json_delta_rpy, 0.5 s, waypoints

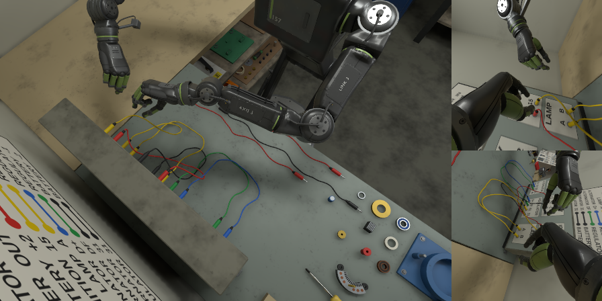R 585 -324 202, 57 -13 -81, 21 98 -1, 10, tips 15 29 124, 15 64 125, 7 44 74, -10 40 66, -21 39 60. L 597 -174 239, 75 -31 -59, -4 86 -51, 10, tips 15 -29 125, 16 -64 125, 7 -43 74, -10 -41 65, -22 -39 59. Base. Camera 732 302 922, -26 -27 -93, -64 77 -5

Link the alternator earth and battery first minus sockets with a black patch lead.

{"right": {"position": {"x": -57.8, "y": 68.9, "z": -43.4}, "rotation": {"roll": -10.4, "pitch": 20.3, "yaw": -24.0}, "thumb": {"thumb_x": -0.1, "thumb_y": -0.2, "thumb_z": 0.0}, "index": {"index_x": -0.3, "index_y": 0.3, "index_z": 0.0}, "middle": {"middle_x": 0.0, "middle_y": -0.1, "middle_z": 0.0}, "ring": {"ring_x": 0.0, "ring_y": 0.0, "ring_z": 0.1}, "little": {"little_x": 0.2, "little_y": 0.0, "little_z": 0.1}}, "left": {"position": {"x": -53.9, "y": 168.0, "z": -62.6}, "rotation": {"roll": 2.2, "pitch": 5.9, "yaw": 7.8}, "grip": 0.10, "thumb": {"thumb_x": 0.1, "thumb_y": -0.5, "thumb_z": -0.5}, "index": {"index_x": -0.1, "index_y": 0.1, "index_z": 0.0}, "middle": {"middle_x": -0.1, "middle_y": -0.1, "middle_z": 0.2}, "ring": {"ring_x": 0.0, "ring_y": 0.9, "ring_z": 0.4}, "little": {"little_x": 0.4, "little_y": 0.0, "little_z": -0.1}}, "base": {"forward": 0.2, "left": 0.0, "turn_left": 0.0}}
